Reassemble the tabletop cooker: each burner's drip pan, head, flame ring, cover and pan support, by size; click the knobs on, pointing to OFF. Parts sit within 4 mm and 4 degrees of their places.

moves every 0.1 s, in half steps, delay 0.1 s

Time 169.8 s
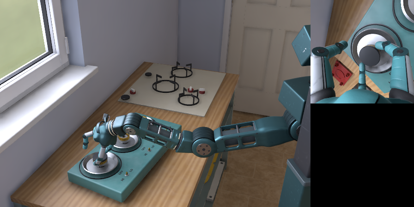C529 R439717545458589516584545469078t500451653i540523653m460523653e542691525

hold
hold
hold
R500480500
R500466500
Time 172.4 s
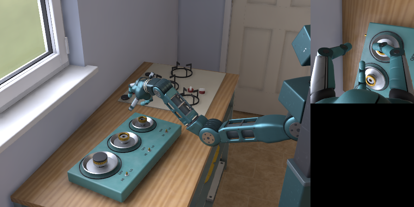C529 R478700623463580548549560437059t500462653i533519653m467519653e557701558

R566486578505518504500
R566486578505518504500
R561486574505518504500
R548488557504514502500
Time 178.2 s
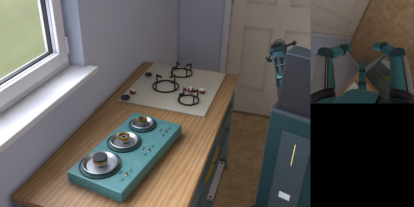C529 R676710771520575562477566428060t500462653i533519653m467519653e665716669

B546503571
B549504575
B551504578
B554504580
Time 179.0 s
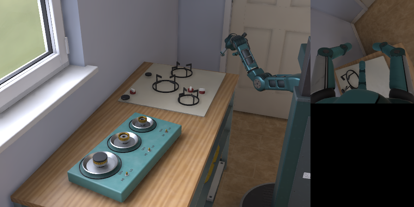C529 R602710798490576565512565425060t500462653i533519653m467519653e640716702

R499500498 B556506581
B555505579
B554505574
B552505572
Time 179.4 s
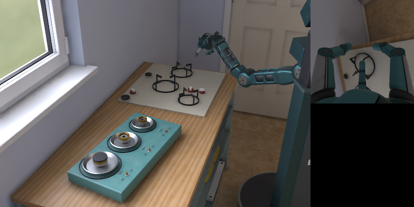C529 R561710798474576560530565431060t500462653i533519653m467519653e621716715

B549504569
B546504562
R502498499 B543504559
B538503553
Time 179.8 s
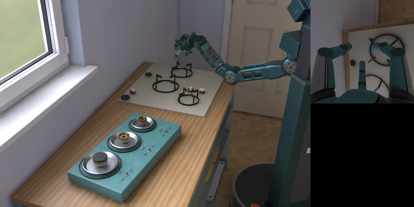C529 R527710790462576553544565438060t500462653i533519653m467519653e603716721

B534503546
R502498499 B530503540
R502498499 B525502533
R501500502 B519502524
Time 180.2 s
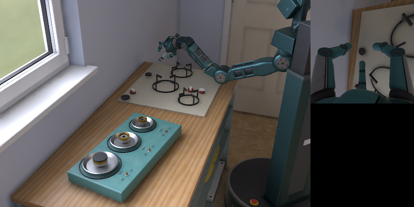C529 R506711782455576548552565445060t500462653i533519653m467519653e591716723

B514502517
R503498500 B509501511
R503498500 B504501504
hold
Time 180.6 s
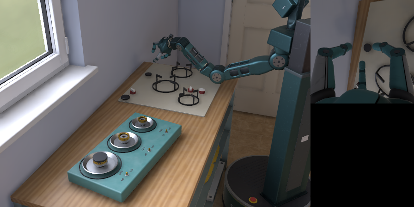C529 R500711780453576546554565447060t500462653i533519653m467519653e587716725

hold
hold
hold
hold
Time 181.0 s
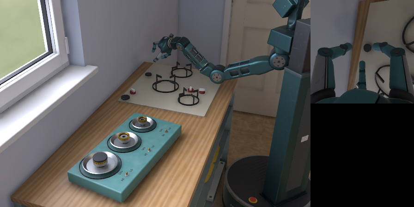C529 R500710780453576546554565447060t500462653i533519653m467519653e587717725

hold
hold
hold
hold
R490512503
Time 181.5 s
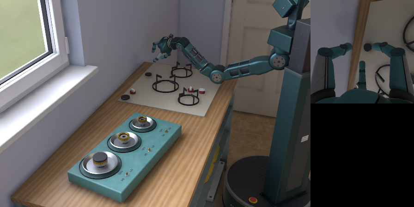C529 R500710779453576546554566447060t500462653i533519653m467519653e587717724

R477526506
R461544511
R447558516
R446562517
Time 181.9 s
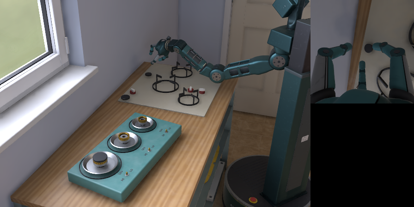C529 R494718781454576546554565447060t500462653i533519653m467519653e585713725

R449558515501500502500
R467558509
R487564502
R497556500
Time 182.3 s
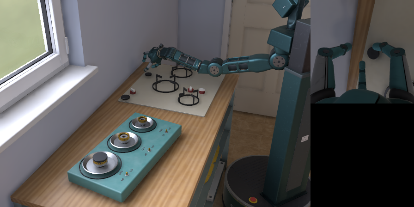C529 R485731784453576546554565447060t500462653i533519653m467519653e583706725

R500540500
R500522500
hold
hold
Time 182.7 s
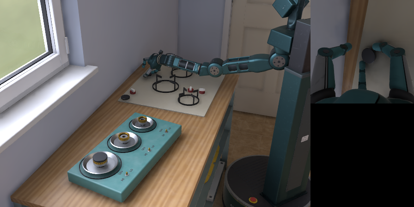C529 R485738784453575546554566448059t500462653i533519652m468519653e583706725

Rt500502500i499500500m501499500
Rt500506500i496498500m505497500
hold
Rt500506500i496498500m505497500
Rt500504500i496498501m504498500
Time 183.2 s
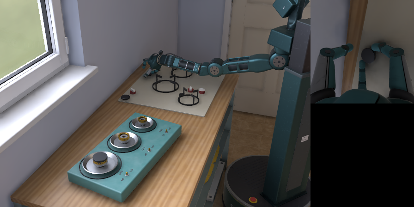C529 R485738784453575546554566447050t500467653i529517652m472516653e583706725

Rt500504498i496498499m505497498
Rt500511495i485491494m516491493
Rt500518492i476486488m525485487
R500504500t500518492i473484486m528484485
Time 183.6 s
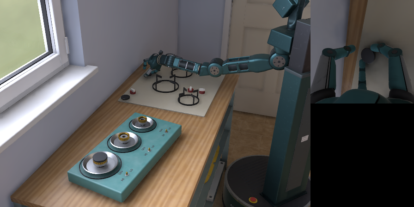C529 R485739784453575546554566447040t500477649i527516652m474515652e583706725

Rt500510496i474485487m526485486
Rt500484507i500500501m501500501
Ri498499502
hold
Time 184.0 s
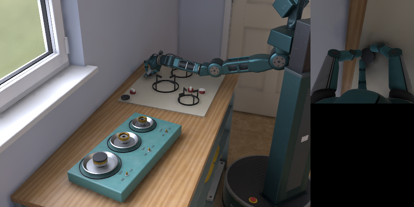C529 R485739784453575546554566447038t500480649i528516652m473515652e583706725

Ri496498501
Ri496497500m503498500
Rm504498499
R498486501i495497499m505497499
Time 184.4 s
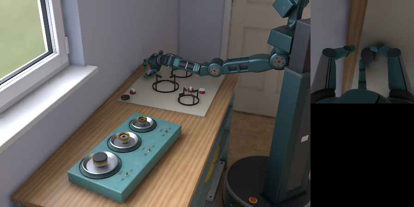C529 R485738784453575546554566447045t500471652i527516654m472516653e583706725

R501458502
R519432509500502500500i494496498
R543422516500506500500i493496498m506496498
R560420521500506500500m507496498
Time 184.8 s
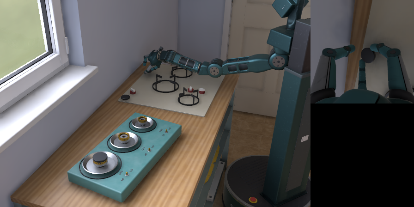C529 R488728785454576547553566446045t500471652i527516654m472516654e585710726

R562420522500506500500i493496497
R553432519500506500500i492496497m508495497
R539450514500506500500
R523472508i492495497m509495497
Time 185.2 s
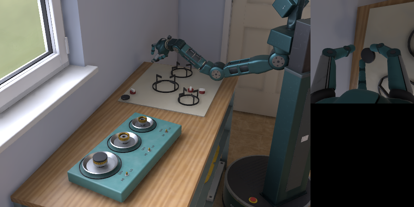C529 R500713789456575549550566444045t500471652i527516653m472516653e587714729

R508488504m509495497
Ri491495496m509495496
Rm510494496
hold
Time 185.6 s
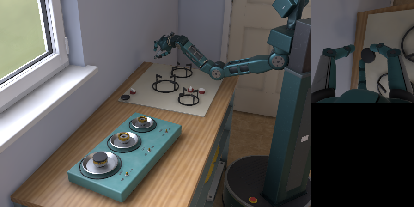C529 R502711790456575549550566444045t500471652i527516653m473516653e587713729

Ri490494496m511494496 B497500500
B489500500
B478500503
Ri489494496m512493496 B468499510
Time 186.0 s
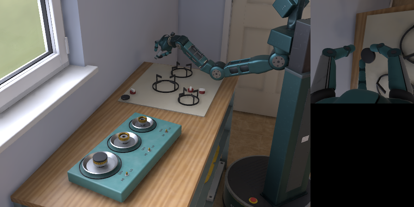C529 R505711791457576550549565442044t500471652i527516653m473516653e591713727

B459499515
Ri488493496 B451498514
Rm513493495 B444498513
B439498511
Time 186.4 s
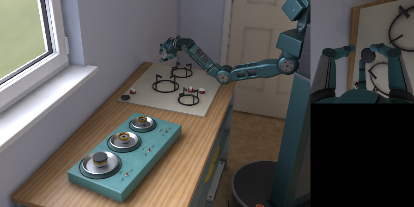C529 R512711771457575549550566443044t500471652i527516653m473516653e599713706

Rm513492495 B436497509
Ri487493495 B433497509
Rm514492495 B434497506
Ri486492495 B436497504
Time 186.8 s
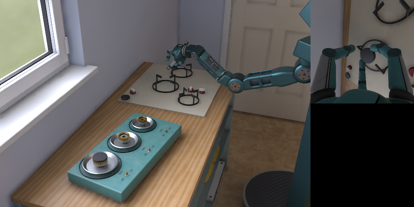C529 R523711743456575549551566444044t500471652i527516653m473515653e611713679

B439497502
Rm515492495 B444498499
Ri485491495 B451498498
B459498498
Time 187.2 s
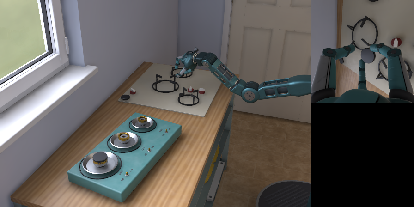C529 R535710717455575548551566445044t500471652i527516653m473515653e623713656

Rm515491494 B468498498
B477498496
Ri484491494m516491494 B488498496
hold
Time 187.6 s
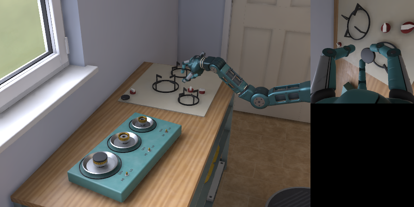C529 R541710706455575548551566445044t500471652i527515653m473515653e628713647

B502498503
Ri483490493m517490493 B503498507
B503498511
B504498513
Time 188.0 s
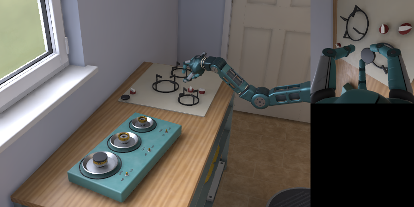C529 R540711707455575548552566445044t500471652i527515653m473515653e627713648

Ri482490493 B505498515
B506498517
Rm518490492 B506498518
B506499518
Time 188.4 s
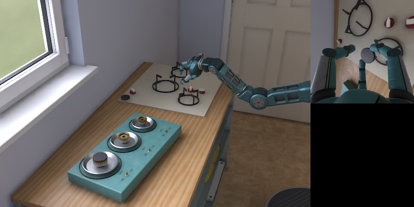C529 R535711702453575546554566447044t500471652i527515653m473515653e624713646

Ri481489492 B507499518
Rm519489492 B507499518
B507499519
B507499519
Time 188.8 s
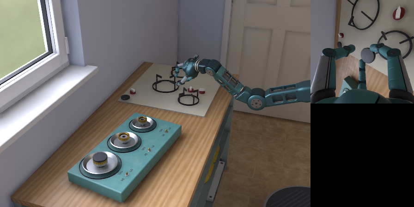C529 R529711695451575544556566450044t500471652i527515653m474515653e621713644

B506499518
Ri480489491m519489491 B506499516
Rm520489491 B505499513
Ri480488491 B504499511
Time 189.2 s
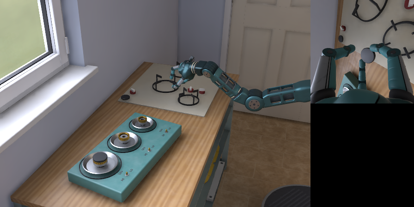C529 R524710689449575541558566453044t500471652i527515653m474515653e618713642

B504499508
Ri479488491 B503498505
Rm520488491
B501498501
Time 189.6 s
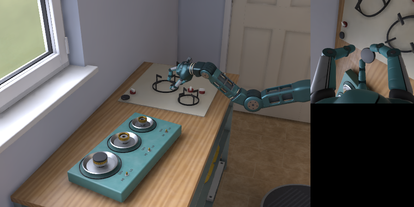C529 R521711685448575540560566454044t500471652i527515653m474515653e616713641

Ri479488490m521488490 B502498501
Ri478487490 B503498504
B504498508
B505499511
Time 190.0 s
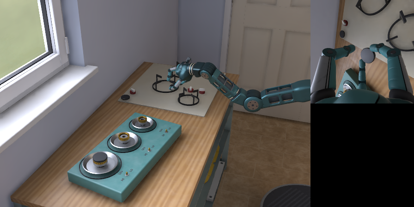C529 R520710684447575540560566454044t500471652i526515653m474515653e615713641

Rm522488490 B506499514
B507499516
Ri477487489 B507499518
B507499519
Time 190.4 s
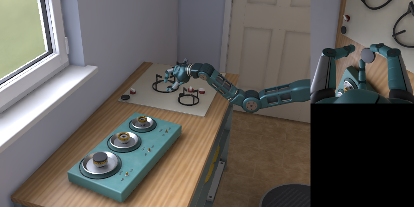C529 R515710679446575538562566457043t500471652i526515653m474515653e613713639

Rm522487489 B508499518
B508499518
Ri477486489m523487489 B507499519
B506499517
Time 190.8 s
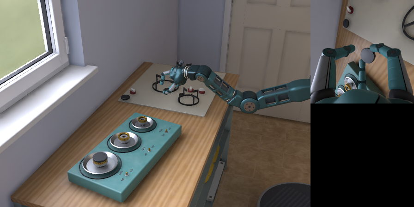C529 R510711672444575535564566460043t500471652i526515653m474515653e609713636

B506499514
Ri476486488 B505499512
B504499510
Rm524486488 B503499507
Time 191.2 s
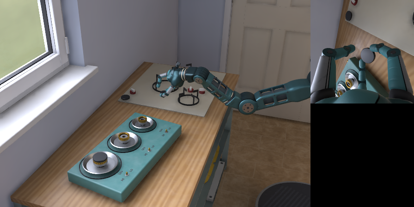C529 R506711665443575533565566463043t500471652i526515653m474515653e607713634

Ri475486488
B503499504
B507499515
B514499534
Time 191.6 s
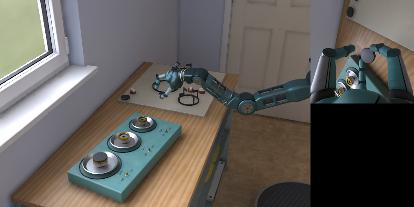C529 R505710663442575532566566464043t500471652i526515653m474515653e605713634

R498502497i475485487 B520499552
R496502495m525486488 B524500566
B526501574
Ri474485487 B524501571
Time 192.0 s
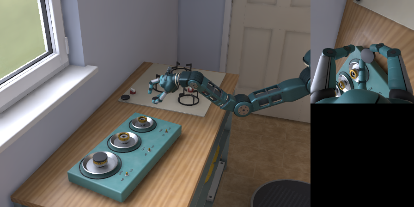C529 R493711642439575524570566473043t500471652i526515653m474515653e596713625

B519500559
B513500540
R504496502m526485487
hold
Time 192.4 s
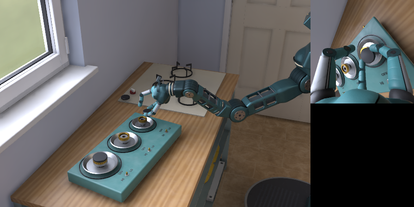C529 R486711617436575515573566483043t500471652i526515653m474515653e591713616

R504498505i473485486
R501498504
hold
hold
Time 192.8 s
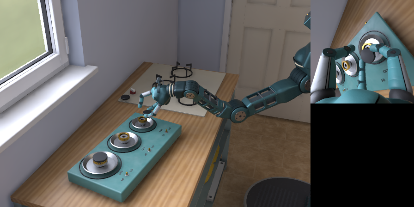C529 R486711617436575515573566483043t500471652i526515653m474515653e591713617

Ri473484486
Rm527485486
hold
hold
R493504500m527484486
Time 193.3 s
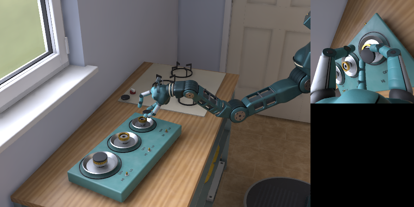C529 R486711618436575515573566483043t500471652i526515653m474515653e591713617

R486510501i472484485
R477516502
R474518501
R483516500
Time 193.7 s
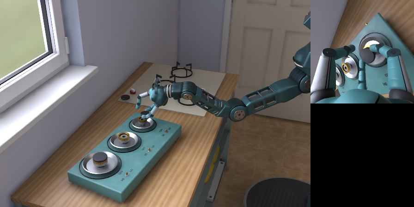C529 R482713618436575515573566483043t500471652i526515653m474515653e590710618

R494510499i471483485m528484485
R500508500
R501508502
R500510500
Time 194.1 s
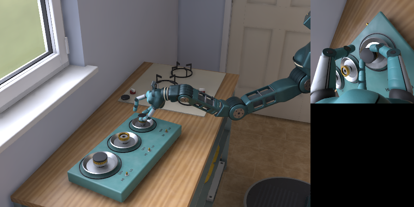C529 R481716618436575515573566483043t500471652i526515653m474515653e590711618

R500510500m529483485
R502506499
Ri471483484
R500502500
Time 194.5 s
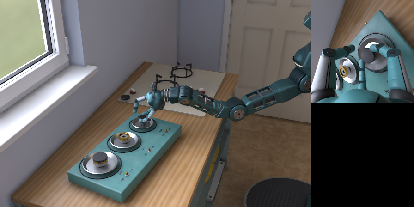C529 R481717618436575515573566483043t500471652i526515653m474515653e590711618

Rm529483484
Rt500497500i473485485m527485485
Rt500491500i478488487m521488487
Rt500489501i482489489m518489489
Ri483490490m517490490
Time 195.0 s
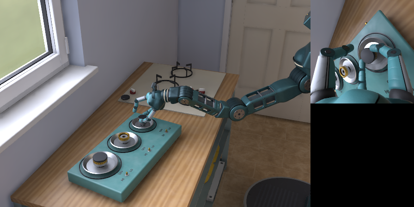C529 R481718618436575515573566483049t500463652i526515651m473515651e590711618

Rt500497500i485491491m515491491
Ri486492493m514492493
Ri487493494m513493494
Ri489493495m511493495
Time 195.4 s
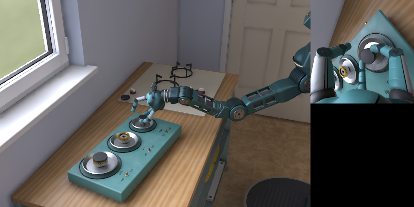C529 R481718618436575515573566483051t500460653i527515650m473515650e590711618

Ri490494496m510494496
Ri491495497m508495497
Ri493496498m507496498
Ri494497498m506497498
Ri496497499m505497499
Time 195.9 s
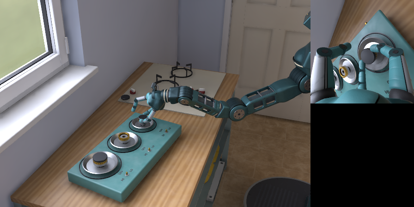C529 R481718618436575515573566483053t500460652i528516651m472516651e590711618

Ri497498499m503498499
Ri498499500m502499500
Ri499500500m501500500
Ri501500501m499500501
Ri502501501m498501501
Ri503502501m497502501
Ri503502501m497502501
Ri504503501m496502501
Rm496502501
Ri503502500
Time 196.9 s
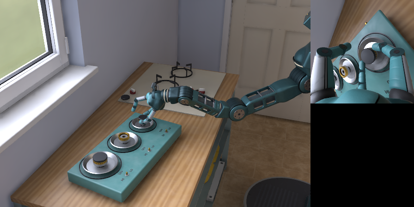C529 R481718618436575515573566483061t500460652i533519653m467519653e590711618

Rm498501500
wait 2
R500480500
R504462505
R516468536498502494500
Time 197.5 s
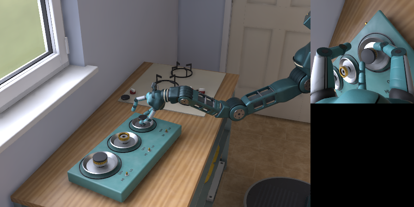C529 R481715618436575515573566483064t500460652i535520652m465520653e590710618

R526482570497506490500
R530490582498506487500
R529492578498504487500
R522492558497504490500
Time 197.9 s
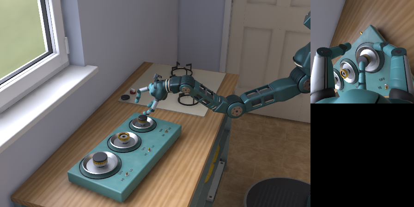C529 R486711632442580516577560479064t500460652i535520652m465520653e589711626

R515494538497504492500
R507498520
hold
R500500500
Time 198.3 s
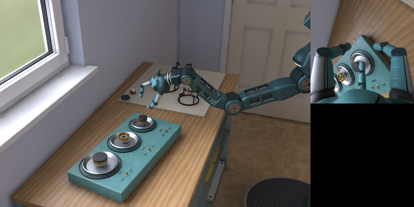C529 R489710639446583515580556477064t500460652i535520652m465520653e589710629

hold
hold
hold
B504500497
B515500489
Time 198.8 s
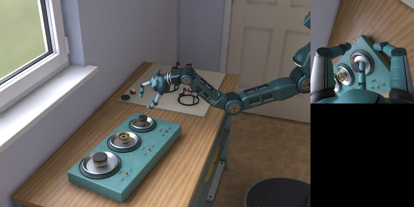C529 R489710641446583516579556476064t500460652i535520652m465520653e588710630

B529500481
B543499476
B552499470
B555499467
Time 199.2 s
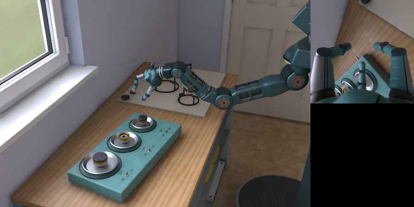C529 R476710669448583521577556469064t500460652i535520652m465520653e574710648

R500500503 B553500467
B547500469
B536500474
R503498498 B522501485
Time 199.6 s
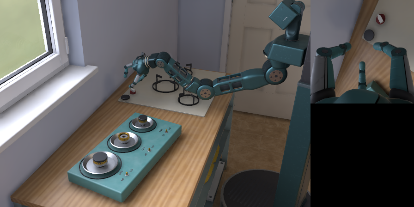C529 R464711701451583526573556461064t500460652i535520652m465520653e560710670

R504494492
hold
hold
R501500502
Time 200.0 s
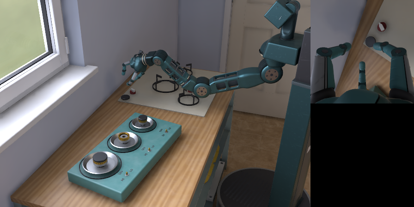C529 R463710701450583526573556461064t500460652i535520652m465520653e558710671

hold
hold
hold
hold
